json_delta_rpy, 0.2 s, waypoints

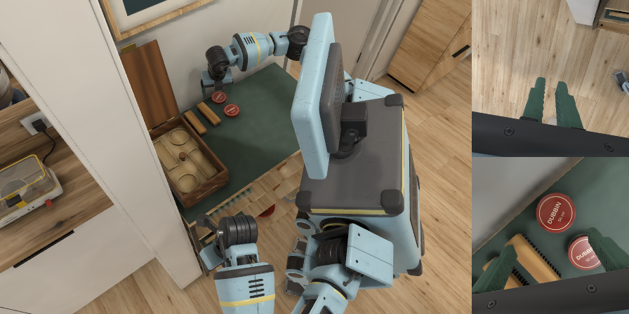R 593 -352 934, 11 -16 -98, -89 -45 -3, 95. L 386 338 1040, 28 18 -94, -59 -75 -32, 16. Base. Camera 270 528 1918, 14 -51 -85, -96 -27 0

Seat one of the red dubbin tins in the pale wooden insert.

{"right": {"position": {"x": -0.9, "y": -22.8, "z": -16.6}, "rotation": {"roll": -0.7, "pitch": -0.1, "yaw": 3.5}}, "left": {"position": {"x": 0.1, "y": 0.0, "z": 0.1}, "rotation": {"roll": 0.3, "pitch": 0.2, "yaw": 0.1}}, "base": {"forward": -0.2, "left": 0.0, "turn_left": 0.0}}
